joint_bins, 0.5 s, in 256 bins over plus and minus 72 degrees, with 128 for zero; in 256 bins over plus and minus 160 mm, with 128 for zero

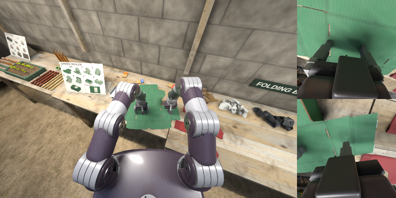R joints -2 52 21 81 -1 21 2, 515 -174 867, 8 0 -100, 1 -100 0, 0. L joints -16 66 9 75 0 29 17, 514 57 835, 0 0 -100, 1 -100 0, 94. Torso joints 782. Base. Head 0 51. Camera 15 0 1652, 62 0 -78, 0 -100 0

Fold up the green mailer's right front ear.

136 115 142 151 130 109 119 0 128 128 128 128 128 128 128 255 128 128 128 128 128 128
